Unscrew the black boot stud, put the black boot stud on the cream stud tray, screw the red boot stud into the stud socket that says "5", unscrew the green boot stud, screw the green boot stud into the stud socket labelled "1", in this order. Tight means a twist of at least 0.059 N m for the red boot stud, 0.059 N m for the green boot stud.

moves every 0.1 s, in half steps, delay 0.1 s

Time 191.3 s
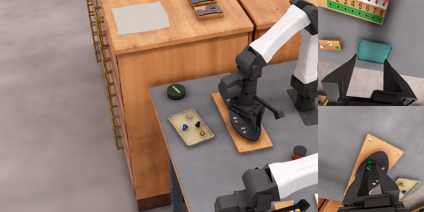C541 R563807568499600503446502416025 L552793445502600501516501401075

R496500497503368496500
R497498499503370496500
R497498499503368496500
R500498500501368497500
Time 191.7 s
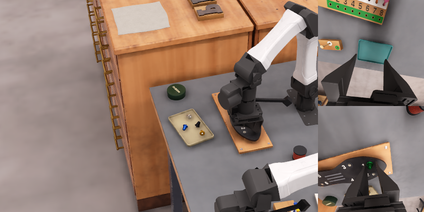C541 R563807568499600502529503404025 L552793445502600501516501401075

R501496502501368497500
R501496502502370499500
R501498502502368499500
R500498500502366499500
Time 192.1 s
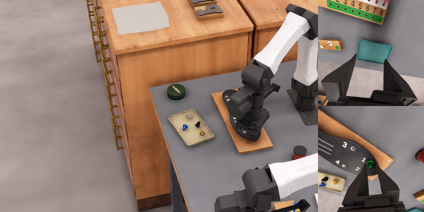C541 R563807568499600502595502470025 L552793445502600501516501401075

R499498498502368499500
R503498501502370499500
R504500503503370496500
R503500505503370496500
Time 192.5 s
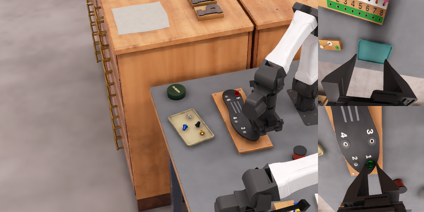C541 R563807568499600502590500544025 L552793445502600501516501401075

R500500509503380496475
R502500508502418499500
R502500508502464499500
hold
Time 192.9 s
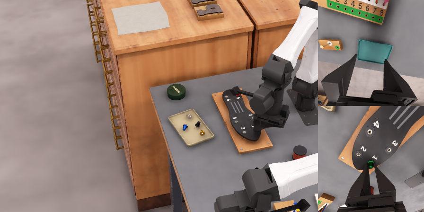C541 R563807568499600502534498594016 L552793445502600501516501401075

R502498508502506499500
R498496501501544502500
R493494495497588504500
R489494497497620504500
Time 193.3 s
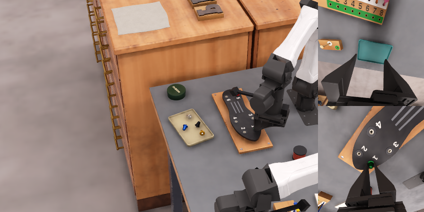C541 R563807568499600502541499591016 L552793445502600501516501401075

R487496500498632505500
R489496501498636505500
R492496502498634505500
R493498504500634504500
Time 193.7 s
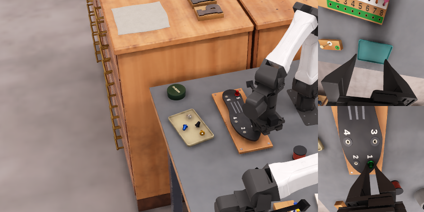C541 R562807568500600502598500522016 L552793445502600501516501401075

R495498503500634504500
R496498505500634504500
R497498504502632504500
R498498505502632504500
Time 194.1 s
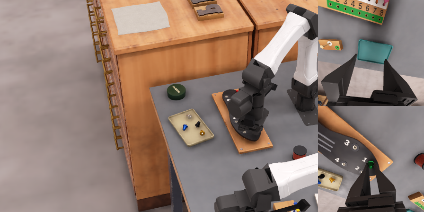C541 R562807569500600502580501439016 L552793445502600501516501401075

R501496506500632504500
R501496506500632504500
R500498504498634505500
R502498504498632505500
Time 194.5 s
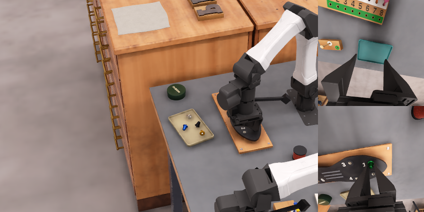C541 R562808569500600502516502401016 L552793445502600501516501401075

R502498504500632504500
R502498504502632504500
R505498504502630504500
R505498502502630504500
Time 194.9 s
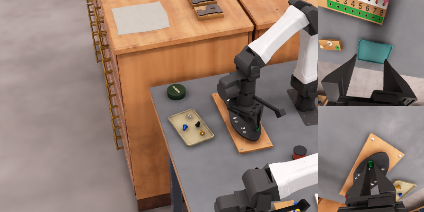C541 R563808569500600502436502423016 L552793445502600501516501401075

R506498499502620504500
R505498502502584504500
hold
R505498502
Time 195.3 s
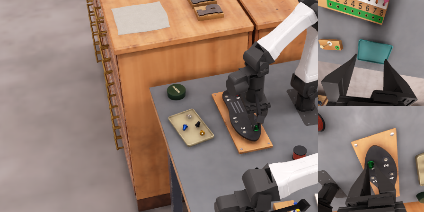C541 R563808569500600503401501488016 L552793445502600501516501401075

hold
R505498502500500500510
R505498502500500500509
hold
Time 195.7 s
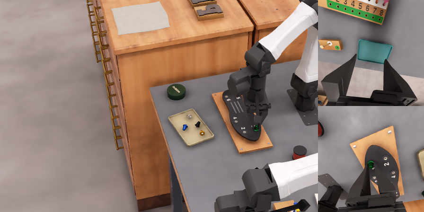C541 R563808569500600503400501492020 L552793445502600501516501401075

hold
R504498503501492502500
R495498503501454502500
R487496500501412502500
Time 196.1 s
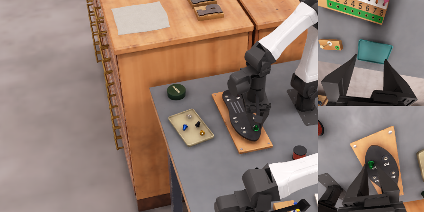C541 R564808569500600503402500481025 L552793445502600501516501401075

R485496497503382501500
R489498492502370499500
R493500495502366499500
R495500496502366499500
